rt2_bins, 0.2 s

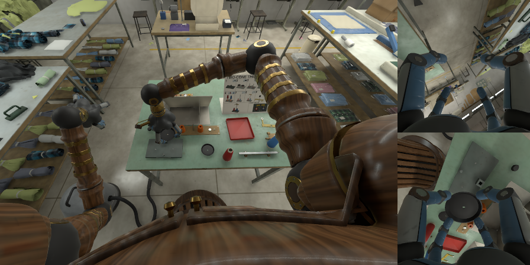R 517 86 228, 0 0 -100, 89 -45 0, 87, tips 0 -53 178, 53 -1 178, 0 53 178, -53 -1 178. L 678 453 316, 72 26 -64, -40 92 -7, 112, tips 0 66 179, 66 0 179, 0 -66 179, -66 0 179. Base. Head -11 58. Camera 104 -12 869, 51 -10 -85, -20 -98 0

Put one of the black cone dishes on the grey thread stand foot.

0 126 127 92 128 128 128 161 128 128 128 128 128 128 128 128 128 128 128 128 128 128 128 128 128 128 109 128 128 128 128 128 128 128 128 128 128 128 128 128 128 128 128 128
